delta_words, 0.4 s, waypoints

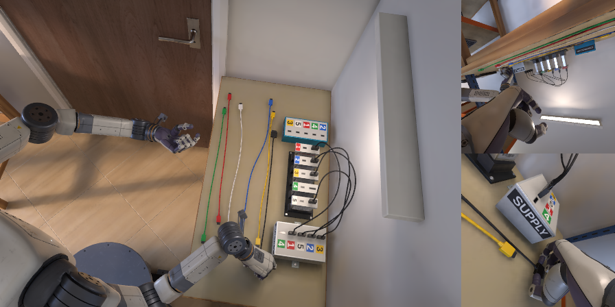R 137 1203 115, -6 95 -30, 98 0 -21, 10, tips 17 29 106, 19 64 106, 6 43 69, -10 40 61, -21 40 56. L -81 1037 533, 66 -75 2, -60 -52 61, 10, tips 15 -29 124, 16 -65 125, 6 -44 74, -10 -40 66, -21 -39 59. Base. Camera 2000, 4 91 40, 100 -4 0

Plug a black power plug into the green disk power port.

R up 14 close 10t500506497i500493497m500500495r500500496l500501497 L right 0 close 1t500501500i500500500m500500500r500500500l500500500 B500500500
